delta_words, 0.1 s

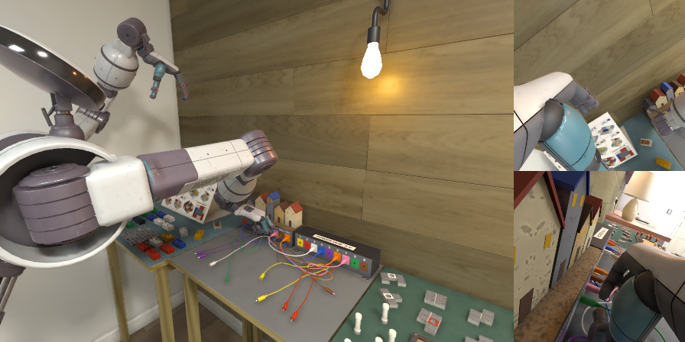R 30 536 1069, 38 93 2, 71 -28 -64, 6, tips 24 40 133, 27 77 135, 9 54 92. L -358 -77 1109, 0 100 0, -69 0 -73, 119, tips 21 14 152, 30 -130 154, 6 -130 154. Base. Camera 570, 0 22 98, 100 2 0

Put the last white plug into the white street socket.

R left 8 up 8 near 9 open 2t500499500i500501500m500500499 B500500500
